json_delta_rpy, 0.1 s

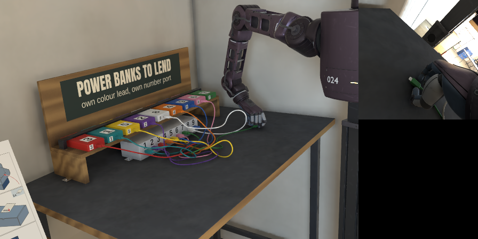R -7 -476 838, 0 0 -100, -22 98 0, 10, tips 14 23 90, 15 56 91, 5 37 62, -8 34 56, -18 33 50. Base. Camera 960 604 1322, -48 -83 -29, -85 52 -9

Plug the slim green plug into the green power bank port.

{"arm": {"grip": 0.09, "thumb": {"thumb_x": 0.5, "thumb_y": 4.6, "thumb_z": 0.0}, "index": {"index_x": 0.7, "index_y": -5.8, "index_z": 0.2}}}
